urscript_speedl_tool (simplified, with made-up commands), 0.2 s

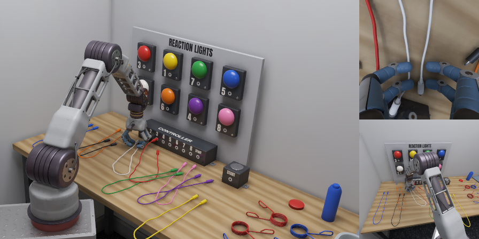R -137 891 1759, 1 100 1, -97 0 25, 22, tips 19 -19 130, 18 19 130, -18 19 130, -18 -18 130. Base. Camera 893, 3 39 92, 100 -8 0

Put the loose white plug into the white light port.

speedl(in_tool([-0.001, 0.000, 0.018, 0.00, 0.00, 0.00]), a=5)
rq_move(209)
set_thumb([0.000, 0.000, 0.000])
set_index([0.000, 0.000, 0.000])
set_middle([0.000, 0.000, 0.000])
set_ring([0.000, 0.000, 0.000])
set_base([0.000, 0.000, 0.00])
